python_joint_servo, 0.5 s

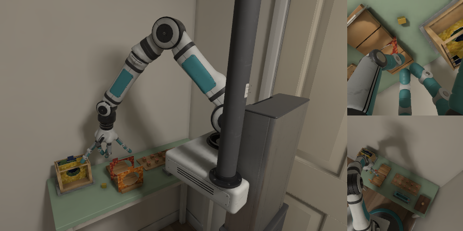R joints -29 34 108 -8 28 46, 551 257 186, 18 3 -98, 97 -17 18, 13, tips 0 -14 146, 112 -36 129, 9 12 147, -9 11 147, -109 -35 133. Torso joints 793. Camera -306 628 711, 68 -65 -34, -68 -73 2
arm.servo_j([-0.510, 0.594, 1.891, -0.140, 0.484, 0.796])
arm.gripper.move(0.013)
arm.move_thumb(0.000, -0.014, 0.146)
arm.move_index(0.112, -0.036, 0.129)
arm.move_middle(0.009, 0.012, 0.147)
arm.move_ring(-0.009, 0.011, 0.147)
arm.move_little(-0.109, -0.035, 0.133)
torso.move(0.793)

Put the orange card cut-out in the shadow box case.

arm.servo_j([-0.498, 0.440, 2.202, -0.226, 0.376, 0.857])
arm.gripper.move(0.014)
arm.move_ring(-0.009, 0.012, 0.147)
arm.move_little(-0.114, -0.037, 0.128)
